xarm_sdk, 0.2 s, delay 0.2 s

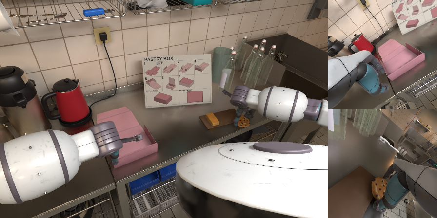R 605 -612 922, 0 -2 -100, 1 -100 2, 55, tips 21 5 153, 21 106 155, 9 55 80. L 593 125 1045, 0 0 -100, -100 4 0, 37, tips 21 -29 153, 29 -87 154, 6 -87 154. Base. Camera 75 191 1700, 67 -37 -64, -46 -89 3
right.set_servo_cartesian([604.6, -612.1, 922.0, 179.0, 0.1, 0.3])
right.set_gripper_position(393)
right.move_thumb(21.3, 4.7, 153.3)
right.move_index(21.5, 105.8, 154.6)
right.move_middle(8.6, 54.6, 79.7)
left.set_servo_cartesian([592.9, 125.4, 1045.2, 179.9, -0.1, -92.4])
left.set_gripper_position(262)
left.move_thumb(21.4, -29.4, 153.4)
left.move_index(29.5, -86.6, 154.5)
left.move_middle(5.6, -86.5, 154.5)
base.move(0.0, 0.0, 0.0)

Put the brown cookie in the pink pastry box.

right.set_servo_cartesian([613.4, -610.2, 953.3, 178.9, 0.0, 0.4])
right.set_gripper_position(289)
right.move_thumb(21.3, 16.0, 154.1)
right.move_index(22.3, 95.9, 154.6)
right.move_middle(8.6, 55.6, 78.1)
left.set_servo_cartesian([592.9, 125.4, 1045.3, 179.9, -0.1, -92.4])
left.set_gripper_position(265)
left.move_thumb(21.1, -29.9, 153.5)
left.move_index(29.4, -86.7, 154.4)
left.move_middle(5.7, -86.4, 154.5)
base.move(0.1, 0.0, 0.0)
